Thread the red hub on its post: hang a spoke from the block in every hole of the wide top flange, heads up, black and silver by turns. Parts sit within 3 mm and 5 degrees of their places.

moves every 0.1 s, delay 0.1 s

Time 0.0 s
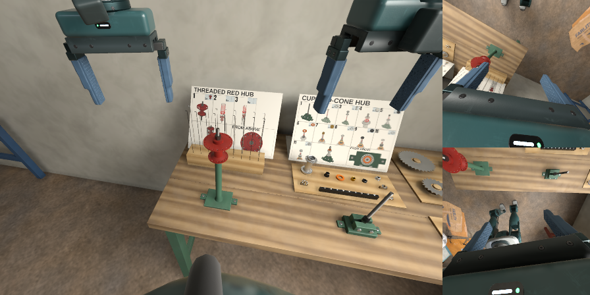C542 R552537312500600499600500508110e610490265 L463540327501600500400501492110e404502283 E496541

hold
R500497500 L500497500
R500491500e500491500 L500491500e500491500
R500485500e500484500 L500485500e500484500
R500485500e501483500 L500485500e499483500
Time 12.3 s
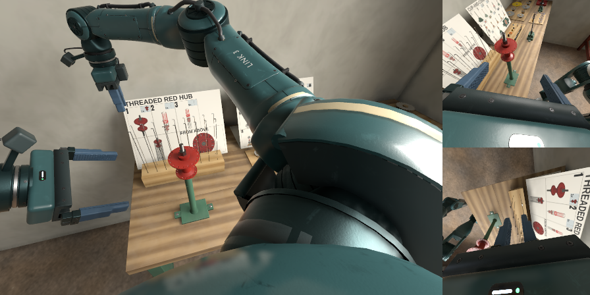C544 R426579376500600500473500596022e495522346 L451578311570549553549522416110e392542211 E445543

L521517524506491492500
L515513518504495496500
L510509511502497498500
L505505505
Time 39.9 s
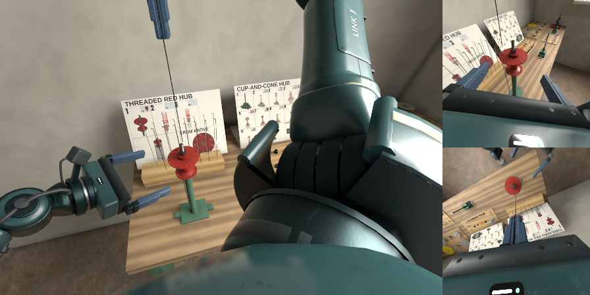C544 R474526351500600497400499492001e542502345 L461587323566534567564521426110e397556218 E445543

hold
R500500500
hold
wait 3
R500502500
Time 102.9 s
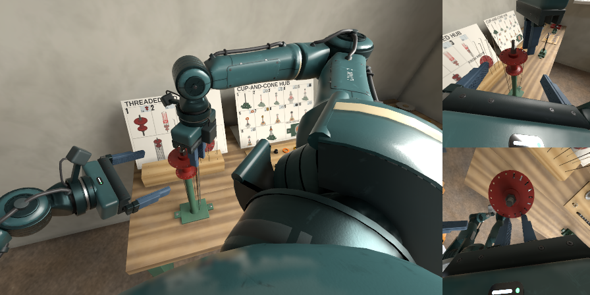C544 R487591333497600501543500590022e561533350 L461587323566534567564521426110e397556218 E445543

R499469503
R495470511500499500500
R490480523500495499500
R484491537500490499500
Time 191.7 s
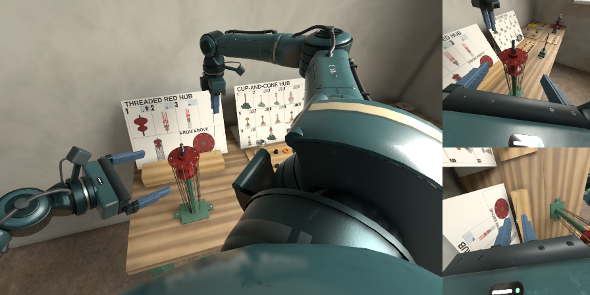C544 R496595400500600500527500404022e554533352 L461587323566534567564521426110e397556218 E445543

hold
hold
R500505500
R501509500
R501509500
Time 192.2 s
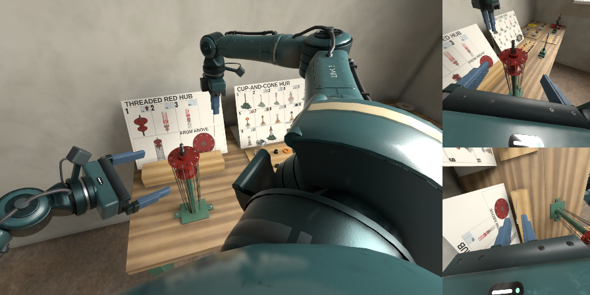C544 R496597400500600500527500404022e554533352 L461587323566534567564521426110e397556218 E445543

R500507500
hold
R500501500
hold
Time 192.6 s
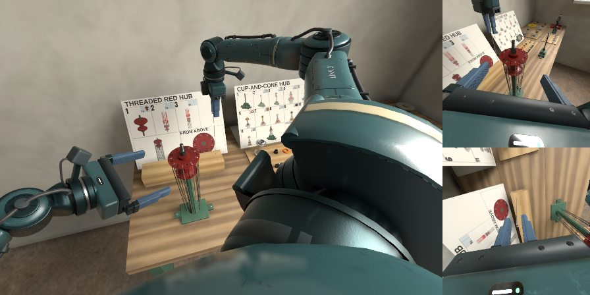C544 R496599400500600500527500404022e553534353 L461587323566534567564521426110e397556218 E445543

hold
R500500500500500500478
hold
hold
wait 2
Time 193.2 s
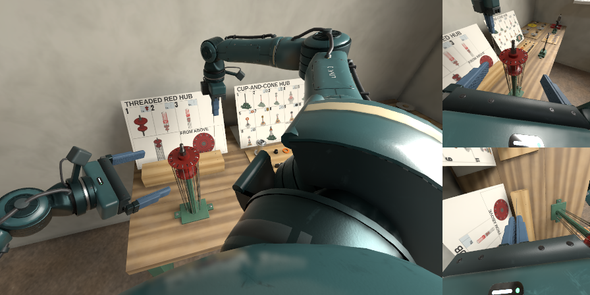C544 R496599400500600500527500404001e553534353 L461587323566534567564521426110e397556218 E445543

hold
R500495500
R500487500
R500473500
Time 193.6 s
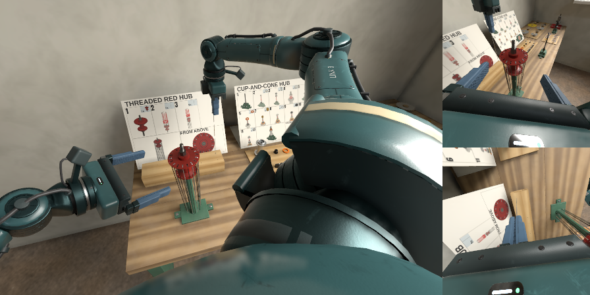C544 R496598400500600500527500404001e553534352 L461587323566534567564521426110e397556218 E445543

R500458499
R498447495500496500500e501488498
R494443488500488500500e499484498
R489443479500475500500
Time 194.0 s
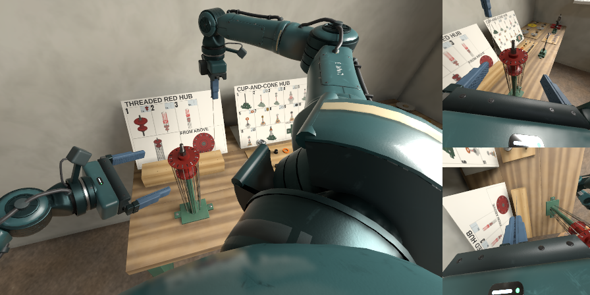C544 R496579398500600500531500405001e554531352 L461587323566534567564521426110e397556218 E445543

R485448470500461500500
R482452465499452500500
R480453464499447500500
R479453464499445500500e485478499
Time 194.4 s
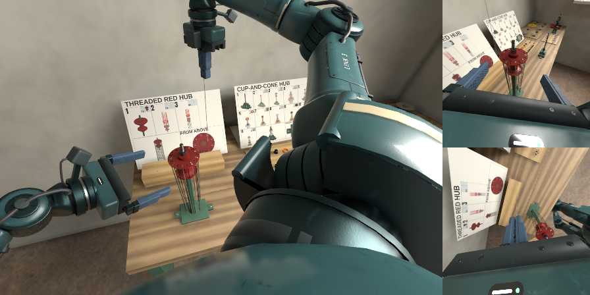C544 R489557385499600499579500439001e553525351 L461587323566534567564521426110e397556218 E445543

R478453464499445499500e480474498
R477453463499445499500e478471496
R476454462499445499500e478463490
R475458459499446500500e480458485
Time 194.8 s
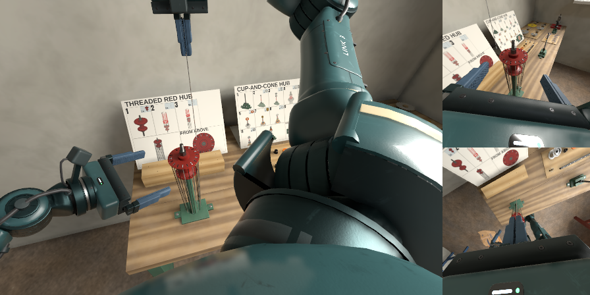C544 R479536370501600498599500516001e545514350 L461587323566534567564521426110e397556218 E445543

R473467455499446499500e478466486
R473480455499451499500e480474488
R476494459499460499500e484483491
R484503470499472500500e489492496
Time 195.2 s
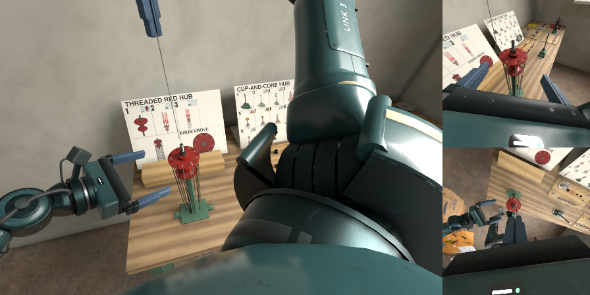C544 R468524351503600499561499579001e536499345 L461587323566534567564521426110e397556218 E445543

R492510483499485500500
R497510494
R499505499500499500500
hold
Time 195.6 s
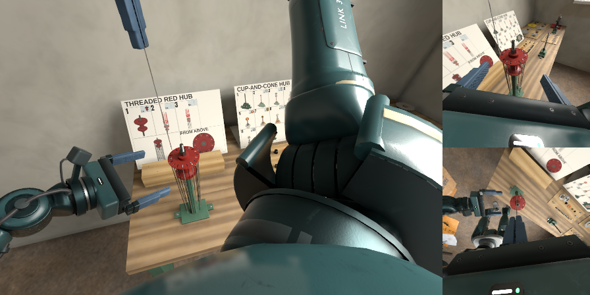C544 R465528344503600498544500590001e533498344 L461587323566534567564521426110e397556218 E445543

hold
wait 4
R500501500
R500503499
R500505499
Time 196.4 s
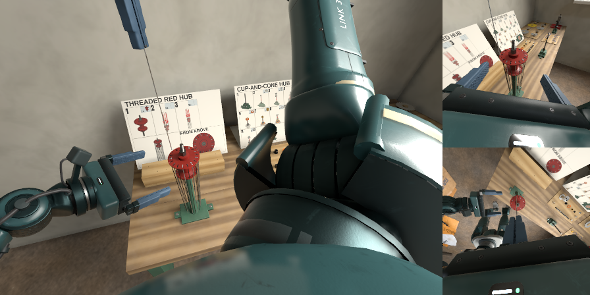C544 R465528344503600499544500590001e533498344 L461587323566534567564521426110e397556218 E445543

R500506499
R500506500
R500505500
R500503500
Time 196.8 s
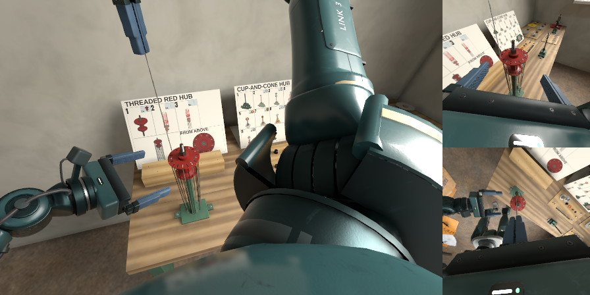C544 R465530344503600499544500590001e534499345 L461587323566534567564521426110e397556218 E445543

hold
hold
R500501500
R500508500
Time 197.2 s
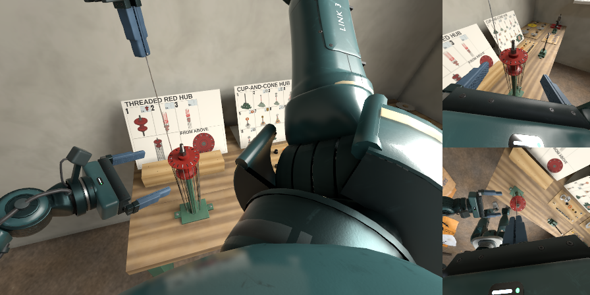C544 R465531344503600499544500590001e534499345 L461587323566534567564521426110e397556218 E445543

R500518500
R501532500
R501543500e509516508
R501550500e509517508
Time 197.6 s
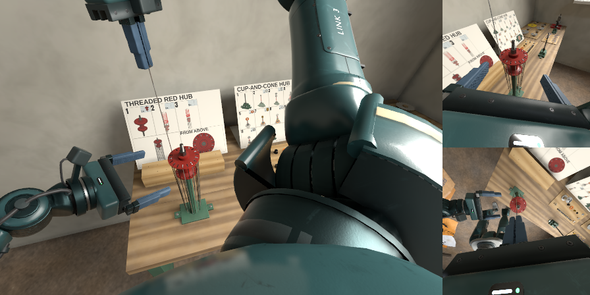C544 R465538344503600499544500590001e535503347 L461587323566534567564521426110e397556218 E445543

R501553500e507518508
R501553500e506519508
R501554500e504519507
R501553500e502519507
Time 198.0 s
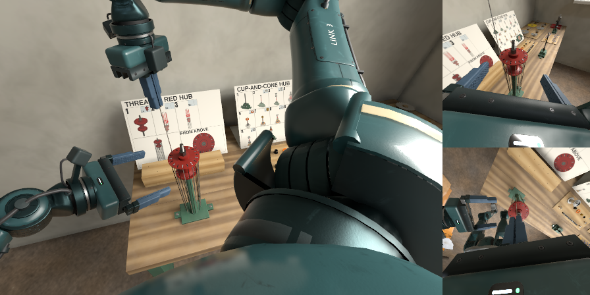C544 R465561344504600499544500590001e538510350 L461587323566534567564521426110e397556218 E445543

R501551500e501519507
R501546499e500521507
R501539499
R500528500
